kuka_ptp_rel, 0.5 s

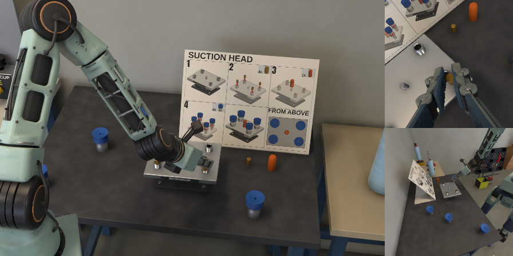R joints 23 41 -49 136 139 44 47, 272 -458 955, 41 -56 -72, -81 -59 1, 13. Torso joints 410. Base. Camera -705 -160 1930, 74 -20 -64, -26 -97 0

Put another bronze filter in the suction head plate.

PTP_REL {A1 -1.51, A2 0.00, A3 0.98, A4 -1.74, A5 1.28, A6 -3.14, A7 1.71}
GRIP(0.0)
